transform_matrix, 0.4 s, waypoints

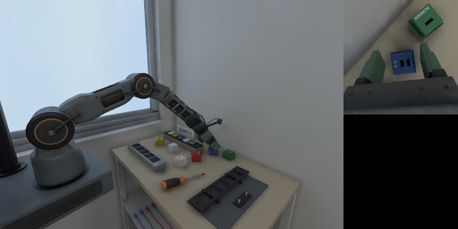R 706 -214 57, 45 -47 -76, -72 -69 0, 64. Base. Camera -28 -588 438, 70 66 -26, 68 -73 -2
matrix: 0.530 -0.720 0.448 0.706 -0.546 -0.694 -0.470 -0.214 0.649 0.004 -0.761 0.057; gripper: 0.064
base: 0.000 0.000 0.000

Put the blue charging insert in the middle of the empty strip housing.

matrix: 0.527 -0.720 0.451 0.705 -0.548 -0.694 -0.467 -0.214 0.649 -0.001 -0.761 0.054; gripper: 0.010
